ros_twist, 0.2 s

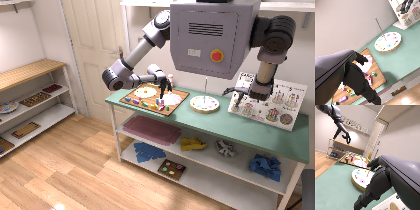R 477 -25 149, -20 50 -84, 28 85 44, 96, tips 15 -12 123, 26 105 124, 5 106 125, -16 106 122, -40 102 103. L 269 360 204, 0 0 -100, -100 0 0, 96, tips 15 12 123, 26 -105 124, 5 -106 125, -11 -40 75, -27 -37 73. Base. Camera -832 -251 885, 73 45 -52, 51 -86 -4

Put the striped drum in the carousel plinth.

right_twist: {linear: {x: 0.000, y: 0.000, z: 0.000}, angular: {x: 0.00, y: 0.00, z: 0.00}}
right_gripper: {position: 0.096}
right_thumb: {thumb_x: 0.000, thumb_y: 0.000, thumb_z: 0.000}
right_index: {index_x: 0.000, index_y: 0.000, index_z: 0.000}
right_middle: {middle_x: 0.000, middle_y: 0.000, middle_z: 0.000}
right_ring: {ring_x: 0.000, ring_y: 0.000, ring_z: 0.000}
right_little: {little_x: 0.000, little_y: 0.000, little_z: 0.000}
left_twist: {linear: {x: 0.000, y: 0.000, z: 0.000}, angular: {x: 0.00, y: 0.00, z: 0.00}}
left_gripper: {position: 0.096}
left_thumb: {thumb_x: 0.000, thumb_y: 0.000, thumb_z: 0.000}
left_index: {index_x: 0.000, index_y: 0.000, index_z: 0.000}
left_middle: {middle_x: 0.000, middle_y: 0.000, middle_z: 0.000}
left_ring: {ring_x: 0.000, ring_y: -0.002, ring_z: -0.020}
left_little: {little_x: 0.000, little_y: 0.010, little_z: 0.015}
cmd_vel: {linear: {x: 0.000, y: 0.000}, angular: {z: 0.00}}
